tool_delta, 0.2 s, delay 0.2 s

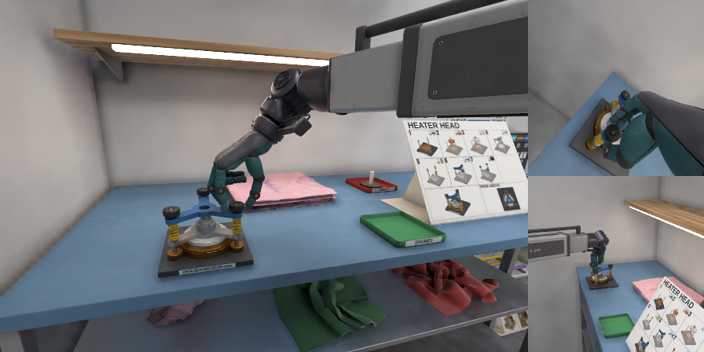R -48 174 442, 1 100 1, -97 1 -24, 33, tips 15 24 122, 23 72 123, 6 71 123, -9 31 78, -19 33 70. Base. Camera 291, 1 26 96, 100 -2 0

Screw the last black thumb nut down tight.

R499499500499501389501t499500500i500500500m500500500r500500500l501500499 B500500500
